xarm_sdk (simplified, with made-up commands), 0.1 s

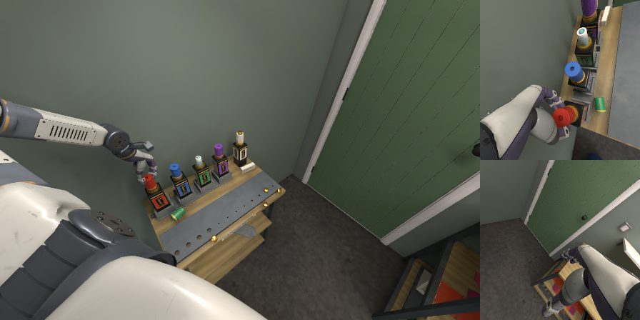R 427 -456 392, 0 0 -100, 100 0 0, 96, tips 15 -12 123, 21 106 124, 4 106 125, -13 107 122, -28 104 102. L 296 592 236, -34 -16 -93, -83 -40 38, 35, tips 15 -21 124, 24 -71 125, 6 -72 125, -10 -40 60, -21 -40 54. Base. Head 32 44. Camera 120 44 765, 61 38 -69, 53 -85 0
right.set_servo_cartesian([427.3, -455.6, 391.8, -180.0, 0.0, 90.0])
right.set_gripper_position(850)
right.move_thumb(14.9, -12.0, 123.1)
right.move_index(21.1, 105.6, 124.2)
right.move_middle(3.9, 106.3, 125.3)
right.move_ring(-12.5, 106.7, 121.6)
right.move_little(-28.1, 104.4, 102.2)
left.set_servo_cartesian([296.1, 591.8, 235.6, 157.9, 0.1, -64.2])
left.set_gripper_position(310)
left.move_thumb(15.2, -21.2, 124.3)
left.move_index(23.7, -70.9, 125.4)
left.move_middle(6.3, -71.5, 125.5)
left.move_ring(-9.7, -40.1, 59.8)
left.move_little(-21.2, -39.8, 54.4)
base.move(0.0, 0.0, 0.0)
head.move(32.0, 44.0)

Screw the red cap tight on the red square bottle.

right.set_servo_cartesian([427.2, -455.9, 391.7, -180.0, 0.0, 90.0])
left.set_servo_cartesian([296.8, 590.6, 234.5, 157.9, 0.1, -89.7])
left.set_gripper_position(176)
left.move_thumb(17.3, -50.4, 115.4)
left.move_index(21.5, -54.7, 121.4)
left.move_middle(6.0, -55.9, 120.1)
left.move_ring(-9.7, -41.1, 56.8)
left.move_little(-21.2, -40.8, 52.4)
base.move(0.0, 0.1, 0.0)
